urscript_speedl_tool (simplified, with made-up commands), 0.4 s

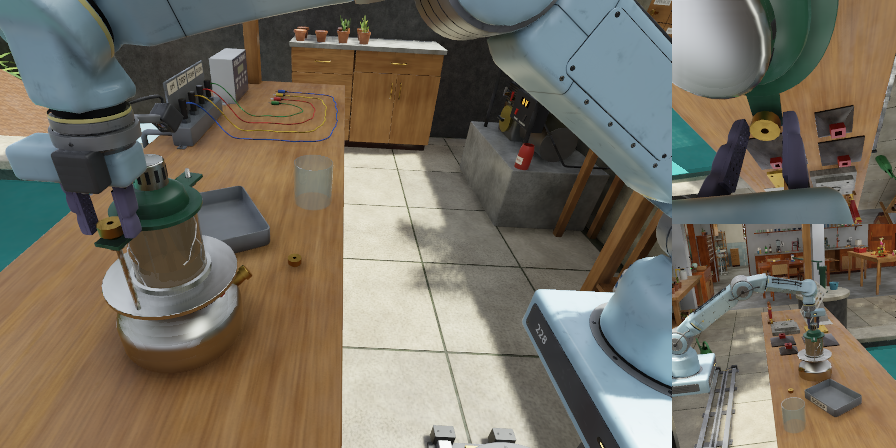R -206 225 327, -1 100 0, 100 1 -6, 33. Base. Camera 460, 3 55 84, 100 -5 0

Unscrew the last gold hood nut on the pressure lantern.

speedl(in_tool([-0.027, -0.011, 0.001, 0.00, 0.01, 1.97]), a=5)
rq_move(138)
set_base([0.000, 0.000, 0.000])
